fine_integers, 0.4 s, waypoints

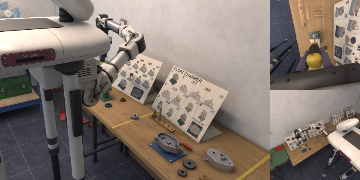R 566 434 288, 0 -2 -100, 99 17 0, 31. Base. Camera -163 -848 753, 56 71 -43, 80 -60 6
56618,43423,28756,20198,23864,-276,3143,0,0,0

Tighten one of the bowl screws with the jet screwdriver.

56568,43408,28455,23871,20258,-314,2195,-5,-15,1
